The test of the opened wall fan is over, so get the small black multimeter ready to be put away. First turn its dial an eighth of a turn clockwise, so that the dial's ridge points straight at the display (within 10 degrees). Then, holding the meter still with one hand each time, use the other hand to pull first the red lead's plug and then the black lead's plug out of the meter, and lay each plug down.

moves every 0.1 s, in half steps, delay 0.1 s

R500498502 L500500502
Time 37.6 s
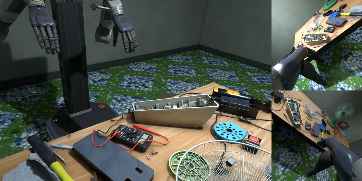C528 R422558446500600500558500419096t515488623i521606624m504606625r487607622l472604602e348555483 L486568488500600500442500581096t515512623i521394624m504394625r487393622l472396602e456572561

Lt507496501i500497499m500499500
Lt537473501i501491496m500491499r500496499
Lt558443487i503475486m500478495r499487495l497496497
Lt552417467i505469479m500461482r496472485l494491493
Lt513411453i505469475m500464479r495469480l490484486
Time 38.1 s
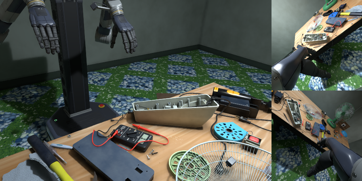C528 R422558446500600500558500419096t515488623i521606624m504606625r487607622l472604602e348555483 L486569488500600500442500581090t550490624i522386621m504384624r487389620l471395602e456572561

Lt487436462m500480487l491484485
Li501497496m500493493r499491492l494492492
Lt489490495i500501501m500501501l497497497
Lt494502506i501510510m500524515r501513510l499501500
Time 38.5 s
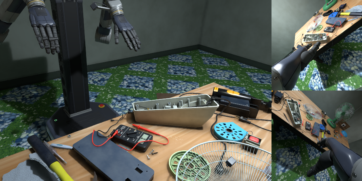C528 R422558446500600500558500419096t515488623i521606624m504606625r487607622l472604602e348555483 L486569488500600500442500581033t564402577i527357598m504351606r483358601l462382591e456572561

Lt490510513i502518514m501581514r503556520l502525513
Lt482517516i503524516m501606474r506596494l511567505
Lt476519512i502518511m501582446r506589454l516578472
Lr505549439l513554453
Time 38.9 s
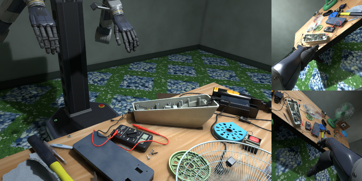C528 R422558446500600500558500419096t515488623i521606624m504606625r487607622l472604602e348555483 L486569488500600500442500581000t551408589i528379617m505427620r486413620l466410606e456572561

Lt489506501i500502500l507517459
Lt498503500i500499499m500500493l503500484
Lt500501501i500500499m500499495r500500496l501500494
Rm500498500 Lt500501501i501497498l500499496
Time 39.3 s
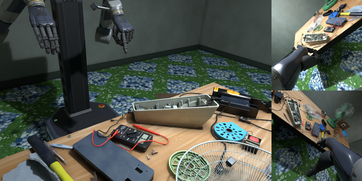C528 R422558446500600500558500419096t515488623i521606624m504606625r487607622l472604602e348555483 L486569488500600500442500581000t532421594i528392623m505461568r491462560l478463558e456572561

Ri498500500m500481499r500489501l500498501 Lt500501500i501497498m500499497l500499497
Ri496500500m500456485r500458494l502476507
Ri495500500m502444462r502436467l506446496
Ri496500500m502457456r503447447l507438468 Li500496498
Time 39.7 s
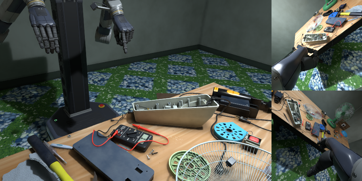C528 R422558446500600500558500419093t515488623i519606624m504586623r487592623l472599605e348555483 L486569488500600500442500581000t533422594i529394624m505460564r490463559l478462555e456572561

Rm502480467r502475452l504460454
Rm501495486
Rm500499493l501500485
Rm500500495r500500498l501500497
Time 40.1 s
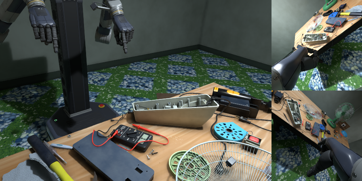C528 R422558446500600500558500419072t515488623i515605624m506543579r490540569l478539566e348555483 L486569488500600500442500581000t533422594i528394624m505460564r490463559l478462555e456572561

Rl501500498 L502498502
hold
Rl500500498e501502490 L500498504e497506490
Rl500500498e502506482 L500498504e494510483
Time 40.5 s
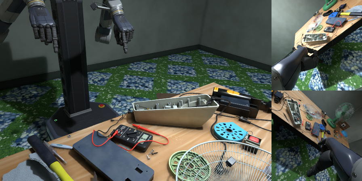C528 R422558446500600500558500419072t515488623i515605624m506543574r490540567l479539562e348555483 L486568488500600500442500581000t533422594i528394624m505460564r490463559l478462555e456572561

R502496502e503506478 Le492512479
Re503504478 Le492512479
Re503506476 Le493514475
Re503508474 Le491516471
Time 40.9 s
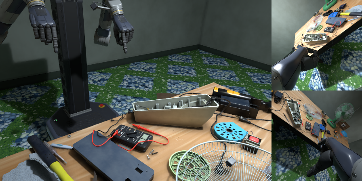C528 R422558445500600500558500419072t515488623i515605624m506543574r490540567l478539560e349557479 L486568488500600500442500581000t533422594i528394624m505460564r490463559l478462555e454575557

Re505508470 Le492516467
Re506508468 L500496502e492516463
Re506508468 Le490516461
Re508508469 Le492516461
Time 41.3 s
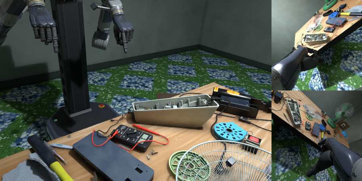C528 R422558446500600500558500419072t515488623i515605624m506543574r490540567l478539560e350559472 L486568488500600500442500581000t533422594i528394624m505460564r490463559l478462555e453579550

Re508508469 Le494516461
Re509508471 Le494514461
Re509508473 Le494512463
Re509506475 Le492510465
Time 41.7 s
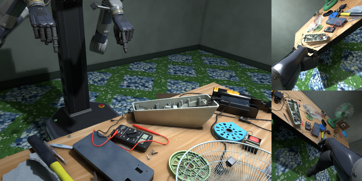C528 R422558446500600500558500419072t515488623i515605624m506543574r490540567l478539560e351561466 L486568488500600500442500581000t533422594i528394624m505460564r490463559l478462555e451583542

Re509506475 Le478504465
Re509506477 Le464498466
Re509506477 L500500502e461494469
Re508504479 Le467494472
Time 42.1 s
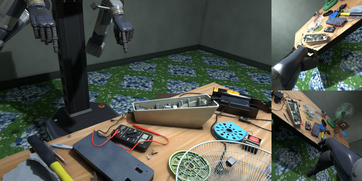C528 R422558446500600500558500419072t515488623i515605624m506543574r490540567l478539560e353562460 L486568488500600500442500581000t533422594i528394624m505460564r490463559l478462555e446584534

Re502500482 Le473494473
Re498496484 Le477496475
Re495496487 Le480496478
Re497496490 Le484496480
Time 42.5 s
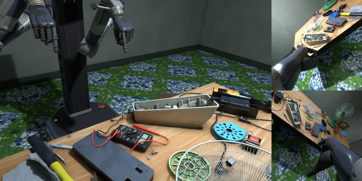C528 R422558445500600500558500419072t515488623i515605624m506543574r490540567l478539560e354562456 L486568488500600500442500581000t533422594i528394624m505460564r490463559l478462555e440582528

R500500504e497498492 Le486498480
Re499500492 L500500502e488498484
Re498500496 L500500502e491498489
Re498498498 Le495500493
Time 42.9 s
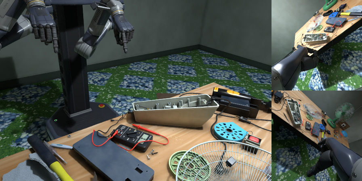C528 R422558446500600500558500419072t515488623i515605624m506543574r490540567l478539560e354561454 L486568488500600500442500581000t533422594i528394624m505460564r490463559l478462555e437581524

hold
Re498502500 Le496500498
hold
hold
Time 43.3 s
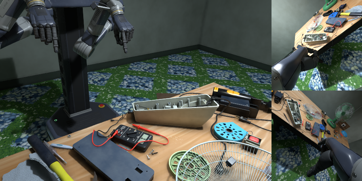C528 R422558446500600500558500419072t515488623i515605624m506543574r490540567l478539560e353561453 L486568488500600500442500581000t533422594i528394624m505460564r490463559l478462555e436581523

hold
hold
R516504488500502498500t500506502i500489502e494496501 L506504487498506498500e490496503
R531510471499502494500t500512501i500483501e487488505 L510508469498512496500e481488504
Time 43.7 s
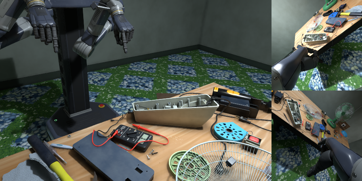C528 R423558445500600500558500419072t515488623i515605624m506543574r490540567l478539560e353561453 L486568487500600500442500582000t533422594i528394624m505460564r490463559l478462555e435581523

R545516457499504490500i500484501e481480506 L514512449499518494500e477484503
R557520444499506488500t500511500i500489500e485472504 L517516436497522492500e480476502
R561522439499506488500t500510500i500487500e506488497 L518518430497524490500e490480497
R563522439500506486500t500513500i500488500e527512489 L518518428495526489500e507492491
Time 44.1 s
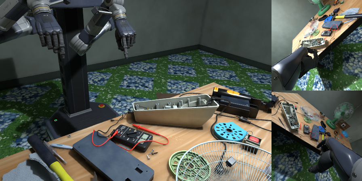C528 R434562434507600500555496416048t515501624i515586625m506543574r490540567l478539560e350556454 L490571475505600499455503589000t533422594i528394624m505460564r490463559l478462555e431577523

R563524439500506486500t500512500i500488500e540528486 L520520428495526489500e519504488
R563526439498508486500t500511500i500488500e548536485 L520520428495524489500e528506487
R563526439498508486500t500510500i500488500 L518520430495524489500e536512486
R563528441500506486500t500509500i500492500 L516522431495526489500e540512484
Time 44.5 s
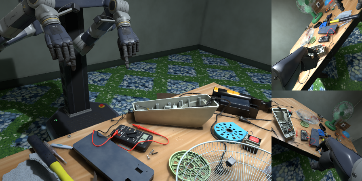C528 R448568420517599500550491414027t515515625i516571626m506543574r490540567l478539560e359560451 L494576458513599495474508596000t533422594i528394624m505460564r490463559l478462555e435576520

R565528441498506486500t500510500i500494500 L516526431495526489500
R565530441497506488500t500511500 L516526429495526489500
R563530443499506488500t500504499i500494499r500500499l501500499 L516526429495526489500
R563532445500508486500t501515495i502483494m500500498r500500497l501500498e547516495 L516528431495526489500
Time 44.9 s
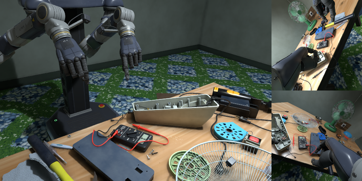C528 R463574406526597499545487412011t515527625i516563626m506543574r490540567l478539560e369565449 L498582441519598490494511599000t533422594i528394624m505460564r490463559l478462555e443577517

R565534445498508486500t500502499i500498499m500500501r500500499l501500500e549514498 L514530433497526490500
R563536445498506486500t500511498i501492498m500500499r500501499l500500499e552518500 L514530433497524490500
R563538445500506486500t501514496i502490496m500500497r500501497l500500498e556514500 L514534433495524489500
R562540447500508486500t500497502i499507502m500500501r500500501l500500501e560514503 L511536435495526489500
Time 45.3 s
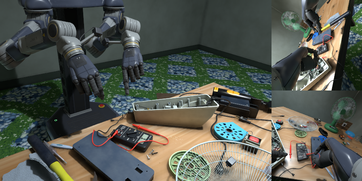C528 R477582393536593498539483410000t515536622i517554623m506543573r490540565l479539559e380568448 L501589425524596485514512598000t533422594i528394624m505460564r490463559l478462555e452575514

R564542449498508486500m500500502l500500501e562512505 L509538437495526489500
R562544451497506488500m500500502r500500502e563508509 L509540439495526489500
R553542458499506490500i499505501m500500501r500500501e563502509 L508538447495522491500
R544538469499506490500 L505532456495516493500
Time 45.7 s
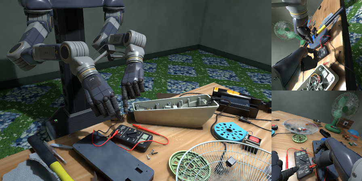C528 R491592381544590496534480408006t515532624i516561625m506544574r490540566l478539559e393570449 L503598410528594478534512593000t533422594i528394624m505460564r490463559l478462555e463572511

R533528478 L501526470496510496500
R524520487 L502516480
R515510494 L501510490
R508506497 L500506496
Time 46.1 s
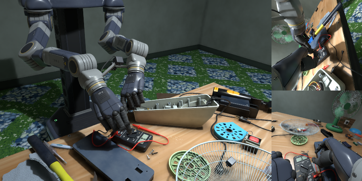C528 R498598376547588495531479407007t516531625i516562625m506543575r490540566l478539559e403569451 L503603403528593475540512591000t533422594i528394624m505460564r490463559l478462555e471568509

hold
hold
hold
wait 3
R499498506 L501496506
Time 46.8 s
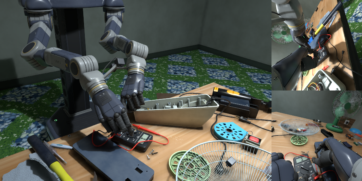C528 R498598375547588495531478407007t516531625i516562625m506543575r490540566l478539559e405569452 L503604403529592474540513591000t533422594i528394624m505460564r490463559l478462555e472568509

R499496506
hold
hold
hold
R502506504 L498514504
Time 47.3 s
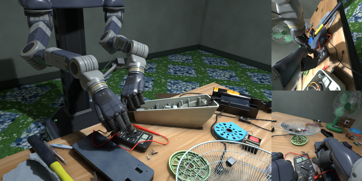C528 R498598375547588495531478407007t516531625i516562625m506543575r490540566l478539559e405569452 L504604403529592474540513591000t533422594i528394624m505460564r490463559l478462555e472568509

R506514505 L498530502
R506518505 L498530502
R506516505 L500520504
R506512505 L499518506
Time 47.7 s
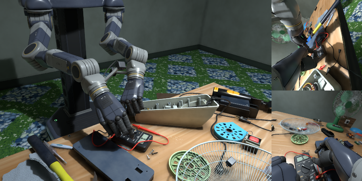C528 R499602375547588495531478407007t516531625i516562625m506543575r490540566l478539559e406570452 L503609403529592475540513591000t533422594i528394624m505460564r490463559l478462555e472570510

R504508504 L503518510
R502506504 L505522513i501497498
L505528513i502498498
R500502502 L504534515i502499498
